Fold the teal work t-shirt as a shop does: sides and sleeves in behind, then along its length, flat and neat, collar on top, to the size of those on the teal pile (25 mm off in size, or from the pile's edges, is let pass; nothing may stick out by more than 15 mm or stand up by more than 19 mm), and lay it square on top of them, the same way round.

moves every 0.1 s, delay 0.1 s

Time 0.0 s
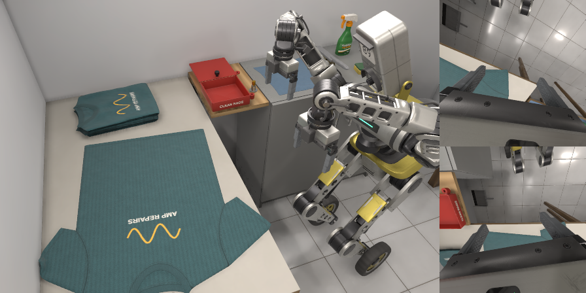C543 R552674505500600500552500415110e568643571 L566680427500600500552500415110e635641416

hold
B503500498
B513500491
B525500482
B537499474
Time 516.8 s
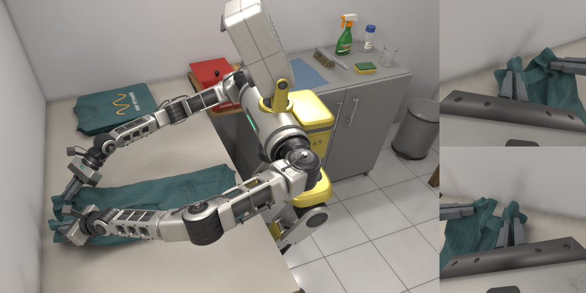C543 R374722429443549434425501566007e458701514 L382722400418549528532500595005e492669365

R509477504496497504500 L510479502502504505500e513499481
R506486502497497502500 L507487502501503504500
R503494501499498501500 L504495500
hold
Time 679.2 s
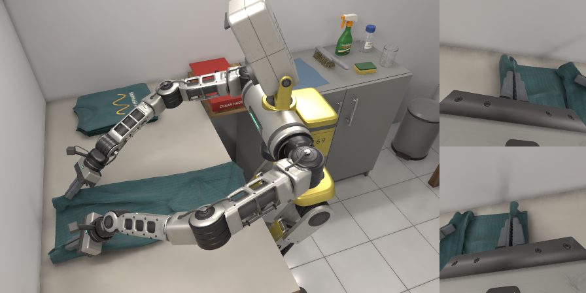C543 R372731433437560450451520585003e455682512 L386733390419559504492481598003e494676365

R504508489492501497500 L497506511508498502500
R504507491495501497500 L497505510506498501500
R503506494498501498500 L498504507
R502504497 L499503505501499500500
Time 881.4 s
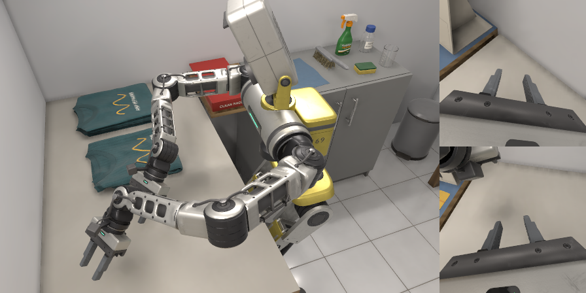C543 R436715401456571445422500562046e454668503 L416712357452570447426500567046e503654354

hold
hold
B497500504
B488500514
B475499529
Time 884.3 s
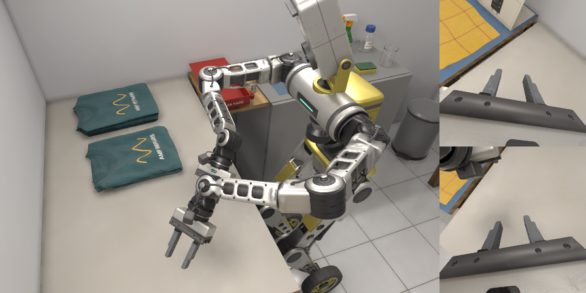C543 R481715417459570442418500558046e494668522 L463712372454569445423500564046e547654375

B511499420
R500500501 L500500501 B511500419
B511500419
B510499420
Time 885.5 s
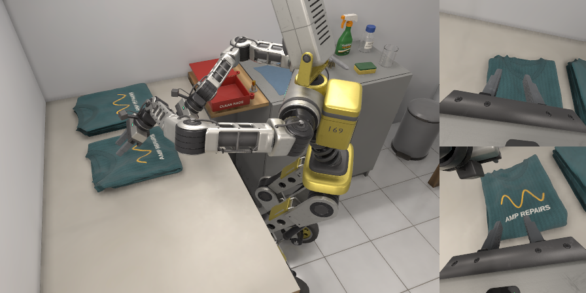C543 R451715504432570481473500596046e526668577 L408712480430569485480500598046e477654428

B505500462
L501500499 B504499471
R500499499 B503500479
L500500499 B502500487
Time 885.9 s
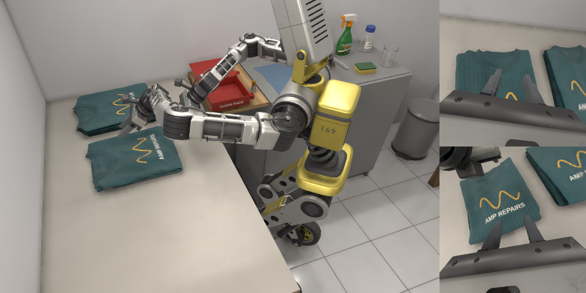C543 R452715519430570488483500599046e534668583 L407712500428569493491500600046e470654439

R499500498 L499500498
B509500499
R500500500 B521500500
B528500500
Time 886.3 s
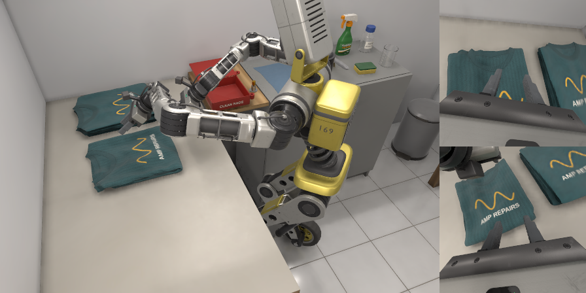C543 R451715521430570490485500599046e531668585 L405712503428569495492500600046e466654442

B523500500
hold
hold
hold
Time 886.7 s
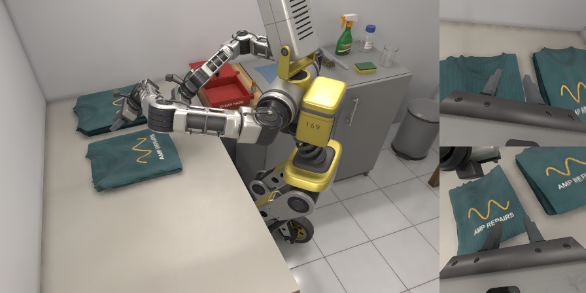C543 R443715525430571489485500599046e525668588 L398713507428570494492500600046e461654445

hold
L500501500500499500500
hold
L500500500
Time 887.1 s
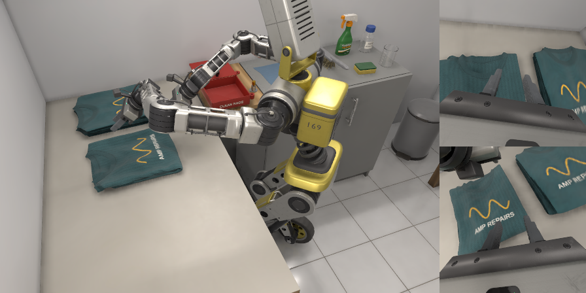C543 R444715525430570489485500599046e526668588 L398712507428569494491500600046e461654445

hold
hold
hold
B506500500
B517500500
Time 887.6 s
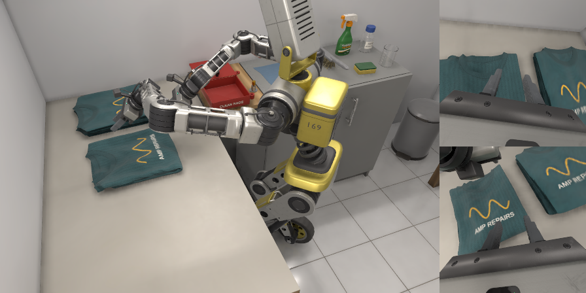C543 R443715525430570490485500599046e525668588 L398712507428569494491500600046e460654445

B527500500
B527500500
B515500500
hold
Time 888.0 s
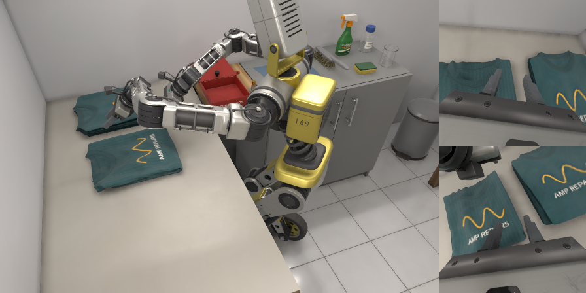C543 R434715530430571489485500599046e516668593 L388713512428570494491500600046e451654450

hold
hold
hold
hold
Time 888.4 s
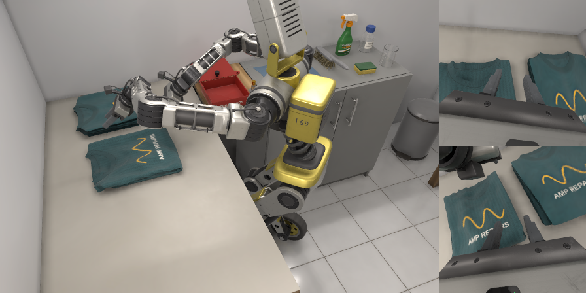C543 R435715530430570489485500599046e517668593 L389713512428569494491500600046e452654450

R499501500 L499501500
R497502500499500499500 L497503500499500499500
R495505499497500498500 L494505499498499498500
R493507499496500498500 L492507498497499497500
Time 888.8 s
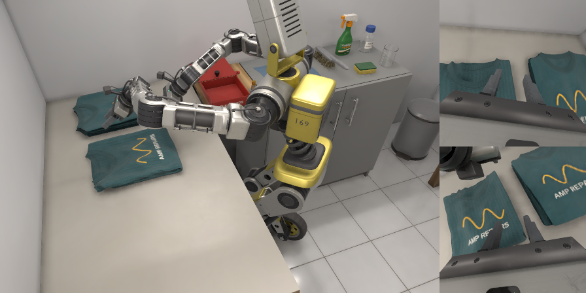C543 R433716530431571488485502599046e516669592 L388714511429570492491501600046e452655451

R492510498495499498500 L490511498496499497500
R490513498494499498500 L488514498495499496500
R490516498494500497500 L487517498494499496500
R491519498495500497497 L487519497494499496500
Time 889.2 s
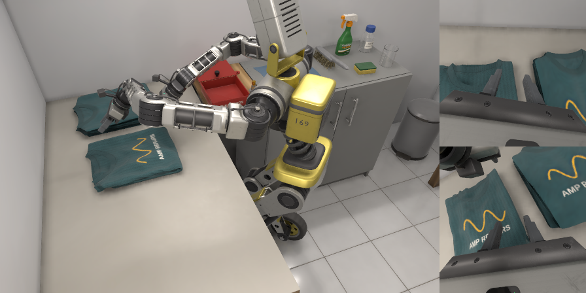C543 R429722529434572482485511598046e515673591 L383720511434573486489510599046e451659457

R493520499496499498500 L489522497495498496500
R495522499497499499500 L490523498497498497500
R496522498498500500500 L493524499498499499500
R498521498498500500500 L496524498498500499500
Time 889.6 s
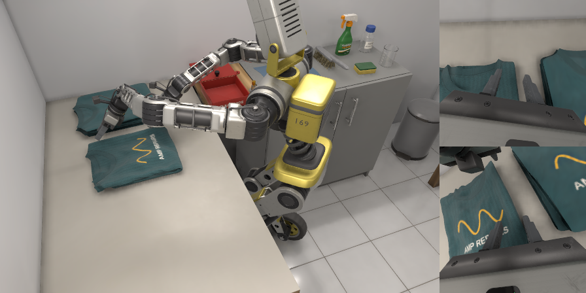C543 R427731528435573478484516597043e515679588 L378730510437575480488516598046e452666464

R499520499 L498522499
R500518500 L499520499
R500514500 L500516499
R500511500 L500512500
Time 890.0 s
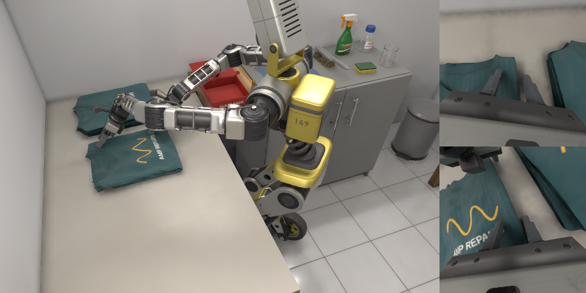C543 R426739528435573477484517597043e515684587 L378739509438576479488517598046e452671466

R500508500 L500509500
R500504500 L500505500
R500502499 L500502499
hold
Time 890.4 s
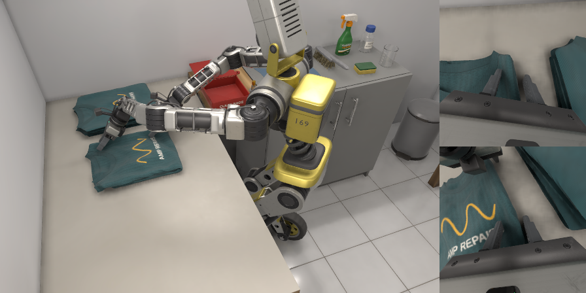C543 R426741528435572477484517597043e515685587 L378741509438575479488517598046e452673467

R500501500500500499500
L500501500
hold
R500500500500500500496 L500501500500500500493
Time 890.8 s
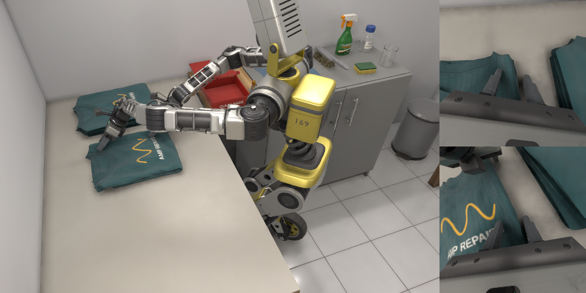C543 R426741528436573477484517597043e515685586 L378741509438576479488517598046e452673467

hold
hold
hold
R500501500501500500494 L500501501500500500496
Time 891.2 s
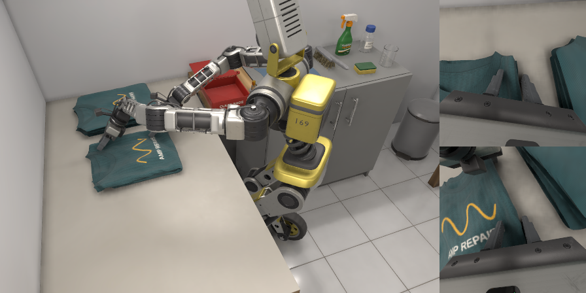C543 R426741528436573476484518597039e515685587 L378741509438575479488517598039e452673467

hold
hold
R500501501500500500497 L500501500501500500494
hold
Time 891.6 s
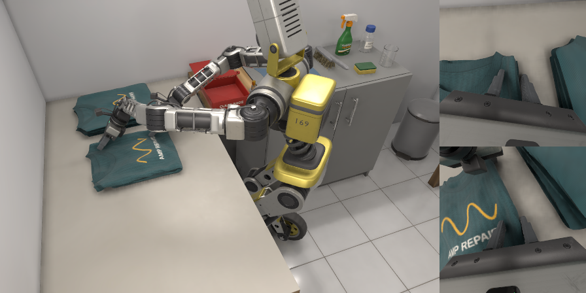C543 R427741528435573477484517597030e515685587 L378741509438575479488517598029e452673467

R499502501
R499502500500500500495 L500501500500500499497
hold
L499502501
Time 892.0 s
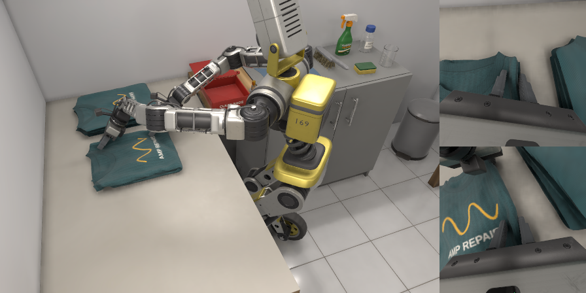C543 R426741528435572476484517597026e515685587 L378741509438576479488517598027e452673467

R500502501500500499496 L499502501500500500495
hold
L500502500
hold
hold
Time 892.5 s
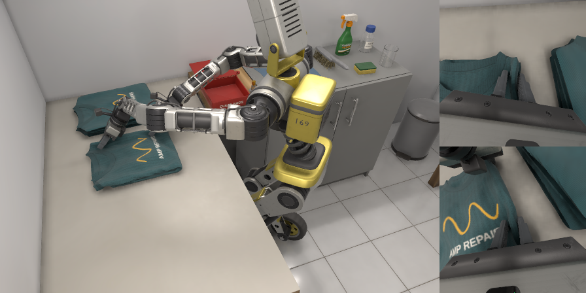C543 R426741528436573476484518597022e515685587 L378741509438575479488517598022e452673467

hold
hold
hold
R500502501501501500496 L500502500500500500496
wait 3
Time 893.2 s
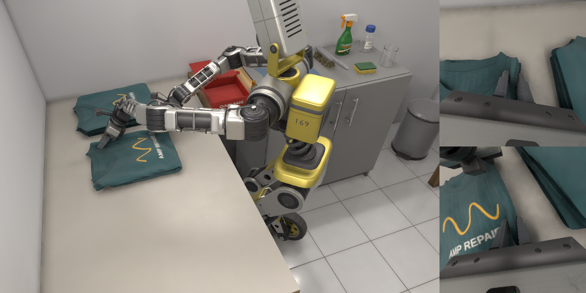C543 R426741528435572477485517597019e515685587 L378741509437575479488518598019e452673467

R500502500500500499496 L500502501501500499496
hold
hold
R500502501501500500495 L499502500500500500495
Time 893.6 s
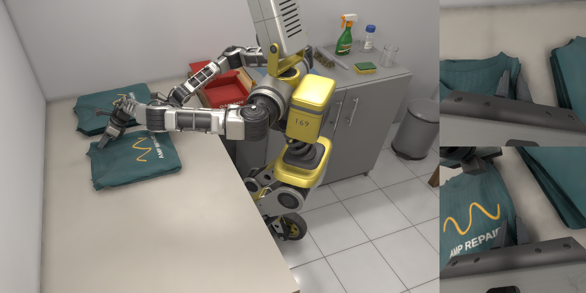C543 R426741528435573477485517597015e515685587 L378741509438575479488517598015e452673467

hold
hold
R500503500500500499494 L500502500501500500494
R500502500500500499494 L500502500501500500494
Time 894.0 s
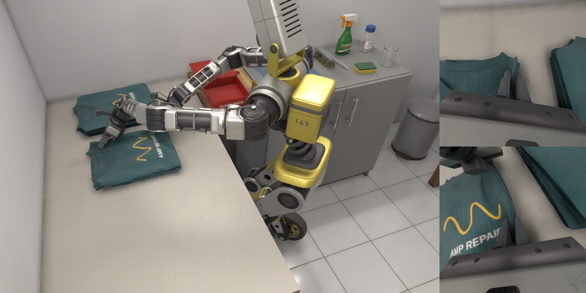C543 R426740528435572477484517597006e515685587 L378741509437575479488517598006e452673467

L499503500500500499500
hold
L500503500
R500504501501500499490
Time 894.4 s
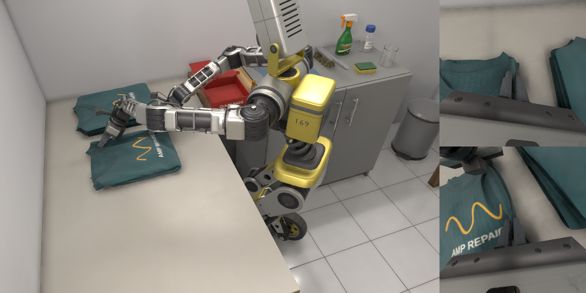C543 R426740528435572477484517597006e515685587 L378741509438575479488517598006e452673467

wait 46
R500503501
hold
hold
R500502502 L500501500
R500500502 L500499500e500495500
R500498501 L499497500
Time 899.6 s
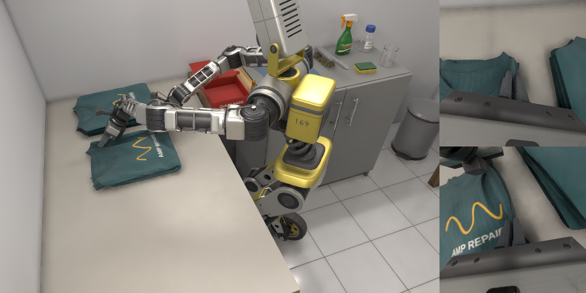C543 R426740528435573477484517597005e515684587 L378740509438575479488517598006e452672467

R500496501 L499495500500500500490
R500494500500500500500 L500493499
R500492500 L500492499
R500492499 L500492499
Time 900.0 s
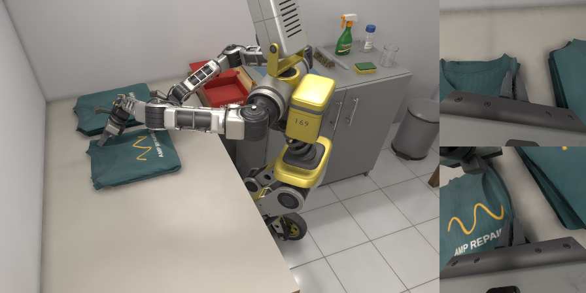C543 R427738528436573477484517597005e515683587 L378738509438575479488517598005e452670466

R500493499 L500493499
R500495499 L500495500
R500496500 L500497500
L500498500
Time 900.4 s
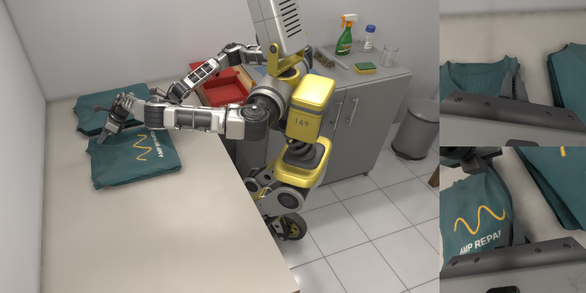C543 R427735527436573477484517597005e515682587 L378735509438576479488517598005e452668465

hold
hold
hold
R500499500 L499499500
R500498500 L499498500
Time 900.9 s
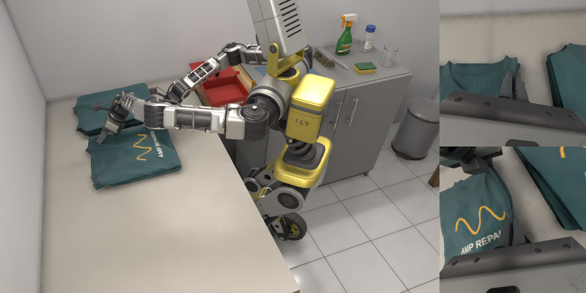C543 R427735527436573477484517597005e515681588 L378735508438576479488517598005e452668465

R500495501 L500495501500501501500
R499493502 L500493501501501501500
R499491503 L499491502501501501500
R499490504 L498490504501501501500
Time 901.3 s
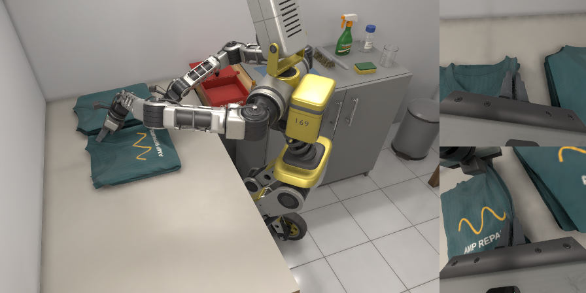C543 R426732528436573477484517597005e515680588 L378732509437575481489516598005e452667464

R498490506 L498490506501501502500
R497491507 L498491508501501502500
R497492508 L497492509501501502500
R497493509 L497493509502501502500
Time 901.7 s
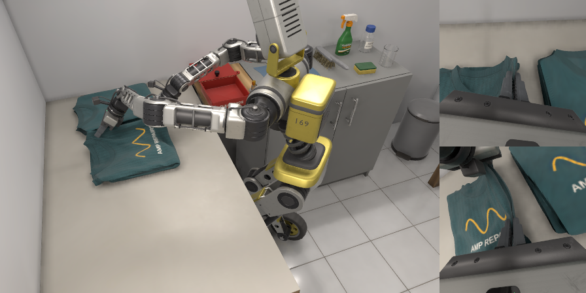C543 R425728531436573477484517597005e515677590 L377728512434573483490514598005e452665465

R497495508 L497494508502501502500
R497496507 L497496507501501502500
R498497505 L498498505
R499499503 L499499503
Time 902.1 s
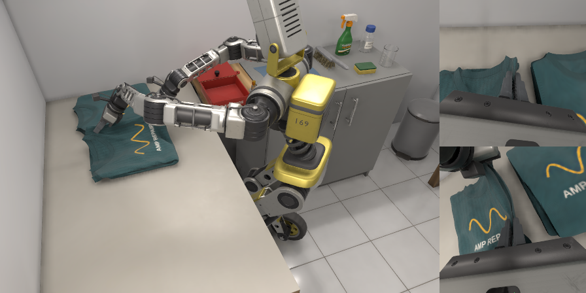C543 R424726534436573477484517597005e516676591 L376726515432572485491512599005e452665467

R500500501
hold
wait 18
R500499501 L500499501500501500500
R499499502 L500499502
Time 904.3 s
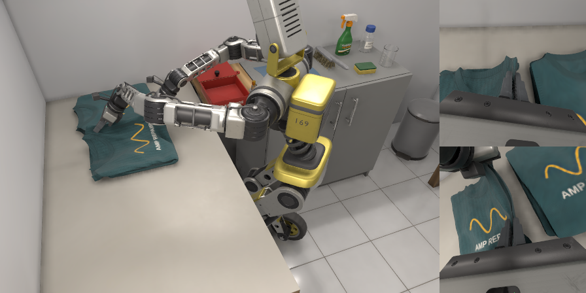C543 R424726534436573477484517597005e516676591 L376726515432572485491512599005e452665467

R499498504 L499498503501500501500
R499498505 L498498505501500501500
R498497507 L498498507501501501500
R497497509 L498497509502502502500
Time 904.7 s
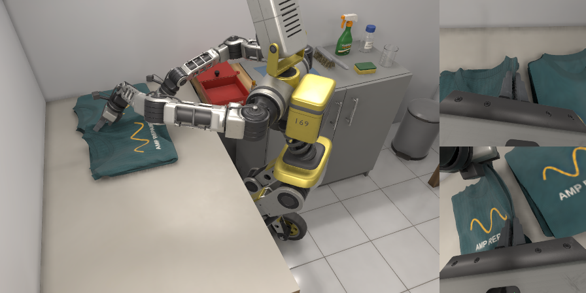C543 R424725536436573477484517597005e517676592 L375725517432572486491511599005e452665468

R496496511 L496496510502502503500
R496496512 L496496512503502503500
R496497513 L496496513503502503500
R496497513 L496497513504502503500
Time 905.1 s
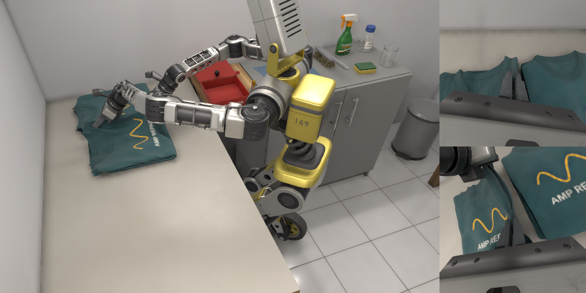C543 R422723541436573477484517597005e517675593 L374723522429569491494507600005e453666470

R495497513 L496497514504502504500
R495498514 L496498514504503504500
R496498513 L496498514504503505500
R496499513 L496499513505503505500
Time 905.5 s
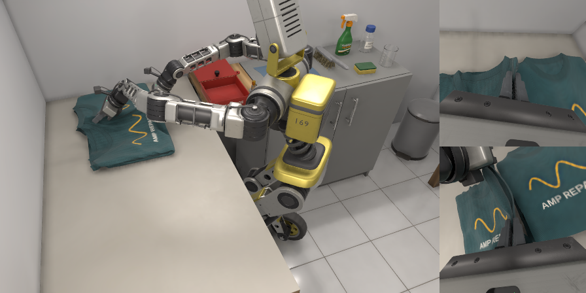C543 R420722547435573477484517597005e518675595 L372722528425566498497500600005e453667473

R497499512 L496499511505502504500
R497500510 L496499509504502504500
R498500508 L498500508503502503500
R498500506 L498501506502501503500e501499505
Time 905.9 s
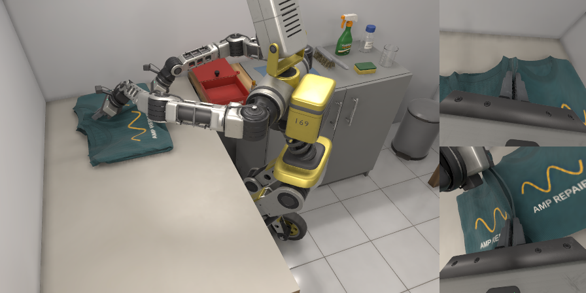C543 R418722552436573477484517597005e519675595 L370722533421561504501494600005e454668474

R499500504 L499500504502501502500
R499500502 L499499502
R500499501
hold
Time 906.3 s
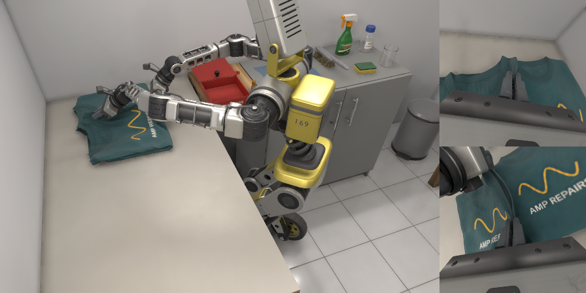C543 R418722554435573477484517597005e519676595 L370722534420559506502492600005e454668475

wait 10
R500500501 L500500501
R499500502 L499500502501500501500
R499501504501501500500 L499500504
R498501505 L498500506502501501500
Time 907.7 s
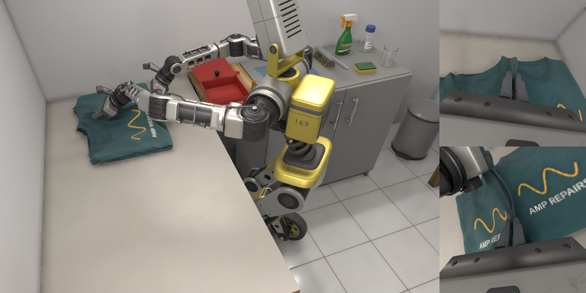C543 R418722554435573477485517597005e519676595 L370722535419558506502491600005e454668476

R497501508502502501500e500497500 L498501508503501502500
R497502510502503501500e501497501 L497502508503501503500
R497503511502503501500e501499501 L496503510503502503500
R496504512503503501500 L496503511504502503500
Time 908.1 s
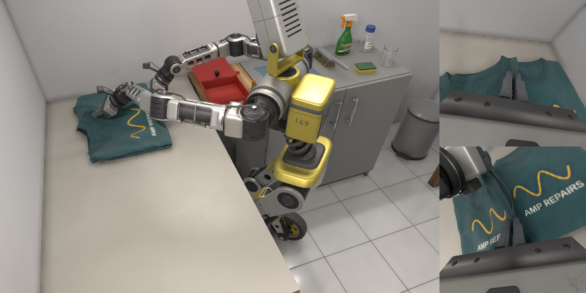C543 R417723558434573481488514598005e519675596 L369722538418556510503488599005e455670478

R496505511503503501500 L496504511505501503500
R496507510503502501500 L496506510504501502500
R497509510503502501500 L496506509504502502500
R498510508503502501500 L497507509504502503500
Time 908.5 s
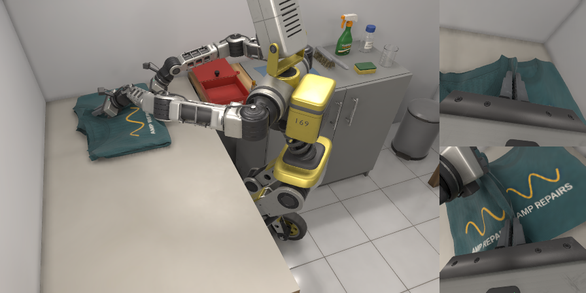C543 R415726563432572487491509599005e519676595 L367725543416552515506482598005e457674482

R498509506503502501500 L498508507503502502500
R498508506502502501500 L499508506503502502500
R498507505 L498506504
R499507504501502500500 L498506503
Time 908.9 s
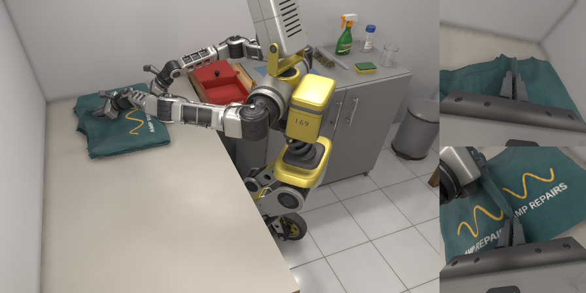C543 R414729565431571491493506600005e519678594 L366728546415549519509477597005e459678485

R500507503 L499505502501501500500
R500506503502501500500 L499504501
L499504501
R500505503
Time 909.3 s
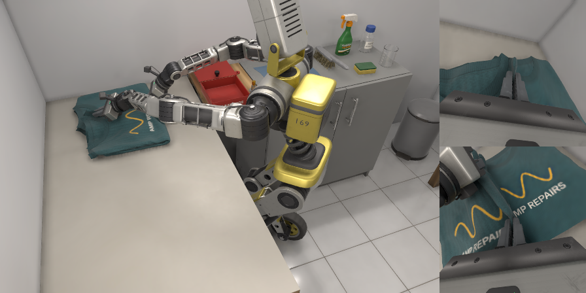C543 R414730565430571492494505600005e519678594 L366728546415548520510476597005e460679486

hold
hold
R500502503 L500501501
R500500503500500499510 L500498501500500500510
R500500505500500499509 L500497502500500500509
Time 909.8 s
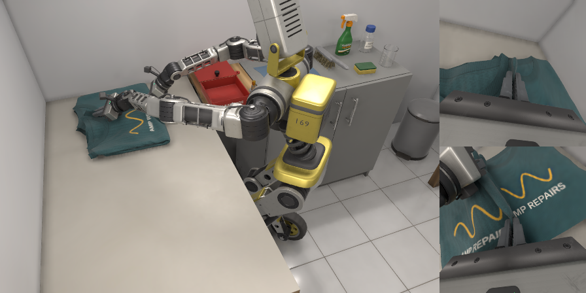C543 R414730565430571492494505600005e519678595 L366728546415548520510477597007e459679485

R499500506501501499511 L499497504500500500507
R499497504 L500496505
R500497504500500500516 L501496505500500500508
R500497505 L500496504
